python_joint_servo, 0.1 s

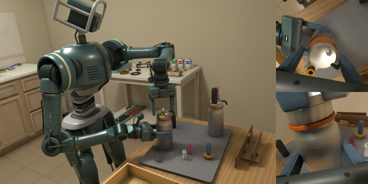R joints 3 20 -35 107 -137 20 -26, 465 4 104, 68 71 -17, 73 -69 2, 74. L joints 92 14 -92 88 -88 87 -149, 459 2 202, 0 -1 -100, 68 73 -1, 77. Torso joints 476. Base. Camera 909 -864 631, -52 79 -32, 85 53 -9
right.servo_j([0.057, 0.350, -0.603, 1.874, -2.388, 0.345, -0.449])
right.gripper.move(0.074)
left.servo_j([1.601, 0.250, -1.613, 1.536, -1.538, 1.525, -2.604])
left.gripper.move(0.077)
torso.move(0.476)
base.move(0.000, 0.000, 0.000)

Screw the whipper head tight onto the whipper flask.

right.servo_j([0.054, 0.348, -0.601, 1.876, -2.392, 0.345, -0.450])
right.gripper.move(0.066)
left.servo_j([1.650, 0.221, -1.580, 1.505, -1.493, 1.572, -2.476])
